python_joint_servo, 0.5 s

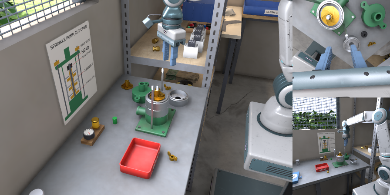R joints -5 11 12 92 -2 77 -30, 503 118 241, 0 0 -100, 73 -68 0, 40. Torso joints 442. Base. Camera 303 912 629, 28 -78 -56, -94 -34 1
arm.servo_j([-0.088, 0.196, 0.205, 1.610, -0.042, 1.343, -0.526])
arm.gripper.move(0.040)
torso.move(0.442)
base.move(0.000, 0.000, 0.000)

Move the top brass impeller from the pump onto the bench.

arm.servo_j([-0.186, 0.330, 0.240, 1.616, -0.076, 1.204, -0.377])
